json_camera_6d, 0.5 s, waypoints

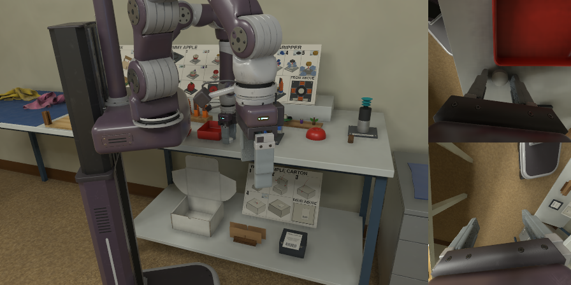R 74 43 597, 5 92 39, -14 -38 91, 94. L 65 -16 1418, 5 92 39, 53 -36 77, 49. Base. Camera 557, -5 -92 -39
{"right": {"position": [0.074, 0.043, 0.597], "rotation": [-0.989, 0.100, -0.113, -0.143, -0.382, 0.913], "gripper": 0.094}, "left": {"position": [0.065, -0.016, 1.418], "rotation": [-0.849, -0.168, 0.501, 0.526, -0.357, 0.772], "gripper": 0.049}, "base": [0.000, 0.000, 0.000]}

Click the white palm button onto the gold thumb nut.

{"right": {"position": [0.074, 0.043, 0.596], "rotation": [-0.989, 0.099, -0.113, -0.143, -0.383, 0.913], "gripper": 0.094}, "left": {"position": [0.065, -0.015, 1.418], "rotation": [-0.848, -0.166, 0.503, 0.527, -0.360, 0.770], "gripper": 0.009}, "base": [0.000, 0.000, 0.000]}
